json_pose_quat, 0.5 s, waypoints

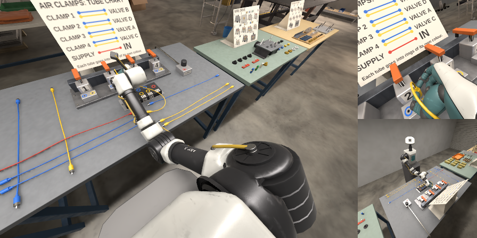R 738 -131 90, 59 58 -56, 71 -71 0, 3, tips 17 34 106, 18 58 108, 6 45 62, -10 43 56, -22 42 50. Base. Camera 103 -48 504, 43 -38 -82, -59 -80 6
{"arm": {"position": [0.738, -0.131, 0.090], "rotation": [0.178, -0.817, -0.337, -0.433], "gripper": 0.003, "thumb": [0.017, 0.034, 0.106], "index": [0.018, 0.058, 0.108], "middle": [0.006, 0.045, 0.062], "ring": [-0.010, 0.043, 0.056], "little": [-0.022, 0.042, 0.050]}, "base": [0.000, 0.000, 0.000]}

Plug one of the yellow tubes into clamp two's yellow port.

{"arm": {"position": [0.741, -0.117, 0.079], "rotation": [0.183, -0.813, -0.338, -0.437], "gripper": 0.000, "thumb": [0.019, 0.043, 0.102], "index": [0.020, 0.048, 0.103], "middle": [0.006, 0.044, 0.063], "ring": [-0.011, 0.043, 0.056], "little": [-0.022, 0.041, 0.051]}}
